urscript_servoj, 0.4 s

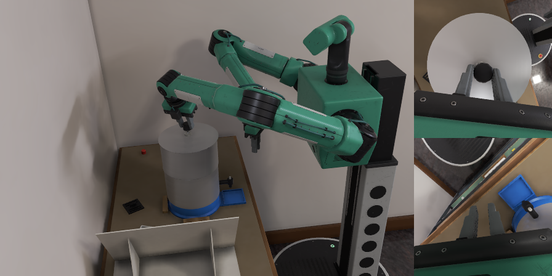R joints 113 25 -106 137 -80 71 140, 335 -60 211, 0 0 -100, 54 84 0, 18. L joints 123 18 -115 79 -36 77 109, 600 5 384, -19 -32 -93, -87 50 0, 31. Torso joints 639. Base. Camera 596 1415 1150, -4 -86 -51, -99 8 -6
servoj([1.9706, 0.4356, -1.8554, 2.3830, -1.3946, 1.2408, 2.4355]) # right
rq_move(214) # right
servoj([2.1523, 0.3116, -2.0027, 1.3839, -0.6288, 1.3366, 1.9103]) # left
rq_move(184) # left
set_torso([0.639])
set_base([0.000, 0.000, 0.0000])

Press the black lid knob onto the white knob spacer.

servoj([1.9704, 0.4364, -1.8557, 2.3827, -1.3947, 1.2407, 2.4345]) # right
servoj([2.1306, 0.3099, -2.0115, 1.4040, -0.6439, 1.3018, 1.9129]) # left
rq_move(255) # left
set_base([0.000, 0.000, -0.0001])
